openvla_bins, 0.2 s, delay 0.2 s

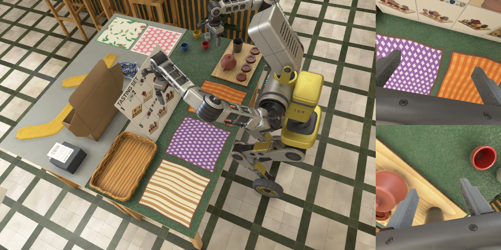R 157 -490 1525, 10 52 85, -49 -72 50, 65. L -94 -152 1239, 10 52 85, 40 -80 44, 110. Base. Camera 1186, -10 -52 -85

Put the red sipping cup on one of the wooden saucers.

117 118 145 128 128 128 150 128 128 128 128 128 128 255 128 128 128
